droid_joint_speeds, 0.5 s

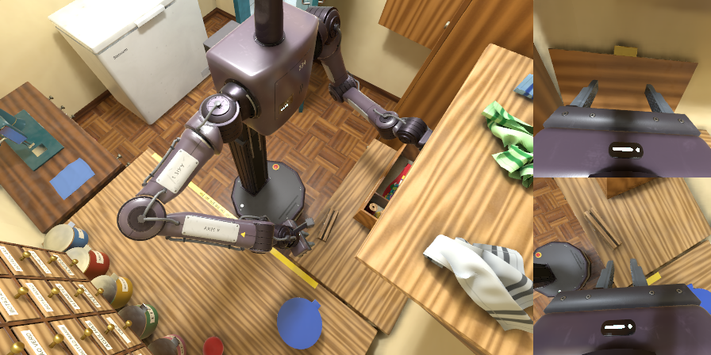R joints 88 86 -119 121 -30 -4 48, 417 -257 981, 37 41 -83, 89 -42 18, 29. L joints 18 18 -26 105 22 -40 13, 684 169 1184, 99 2 -16, 2 -100 0, 86. Torso joints 862. Base. Camera 432 -456 1879, -29 30 -91, 78 63 -4

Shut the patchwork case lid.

[0.00, 0.00, 0.00, 0.00, 0.00, 0.00, 0.00, 0.74, 0.26, -0.11, 0.00, -0.36, -0.05, 0.25, 0.03, 0.25, 0.000, 0.000, 0.000, 0.000]
